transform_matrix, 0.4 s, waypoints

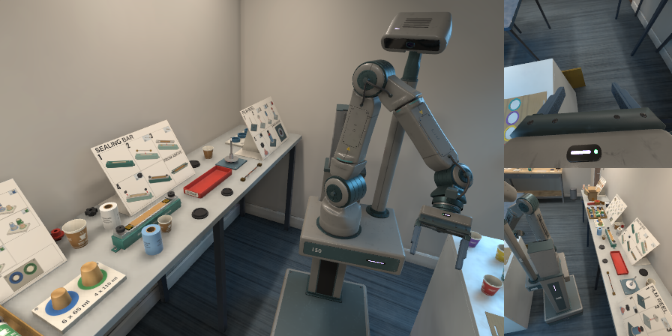R 347 221 173, 71 -19 -68, -25 -97 0, 90. Base. Camera 1022 -72 694, -86 -24 -44, -28 96 1
matrix: 0.654 -0.251 0.713 0.347 -0.167 -0.968 -0.187 0.221 0.738 0.003 -0.675 0.173; gripper: 0.090
base: 0.000 0.000 0.000

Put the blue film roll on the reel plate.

matrix: 0.655 -0.251 0.713 0.348 -0.168 -0.968 -0.187 0.220 0.737 0.003 -0.676 0.172
base: 0.033 -0.003 -0.164
